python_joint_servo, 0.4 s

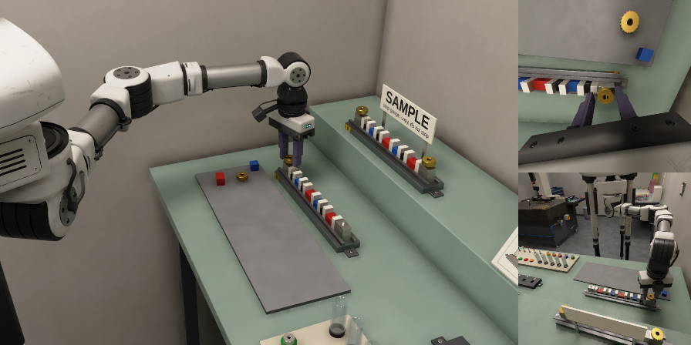R joints -41 95 92 67 85 89 157, 876 79 66, 1 -1 -100, 6 100 0, 36. Torso joints 629. Base. Camera 5 -752 751, 58 63 -52, 74 -67 1
arm.servo_j([-0.715, 1.654, 1.612, 1.176, 1.480, 1.549, 2.745])
arm.gripper.move(0.036)
torso.move(0.629)
base.move(0.000, 0.000, 0.000)

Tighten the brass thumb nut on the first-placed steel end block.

arm.servo_j([-0.714, 1.661, 1.623, 1.178, 1.474, 1.544, 2.428])
